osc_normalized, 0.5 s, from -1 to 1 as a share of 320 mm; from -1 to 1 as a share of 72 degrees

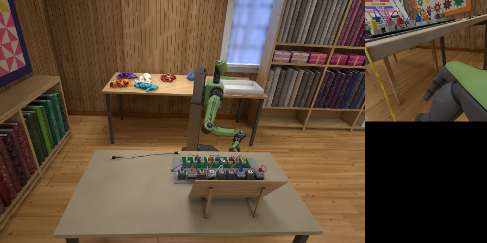R 305 -580 725, 38 -61 -70, -77 -63 13, 15, tips 15 26 124, 15 68 126, 6 43 74, -10 40 66. Base. Camera 68 -2080 1801, -13 87 -47, 98 18 6

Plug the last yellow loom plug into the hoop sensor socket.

[0.060, 0.024, -0.045, 0.042, -0.052, 0.035, 0.68, 0.000, 0.000, 0.000, 0.000, 0.000, 0.000, 0.000, 0.000, 0.000, 0.000, 0.000, 0.000, 0.000, 0.000, 0.000]
